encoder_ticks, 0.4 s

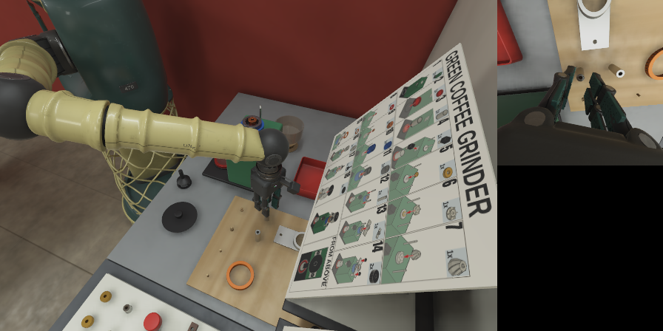R joints 105 4 65 76 -69 -71 55, 802 177 850, 0 0 -100, 18 -98 0, 28. Torso joints 561. Camera 1130 -86 1491, -56 35 -75, 55 84 -2
3238,2094,2785,2913,1263,1240,2669,28,561

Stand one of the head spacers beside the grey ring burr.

3237,2094,2783,2913,1263,1241,2670,28,561
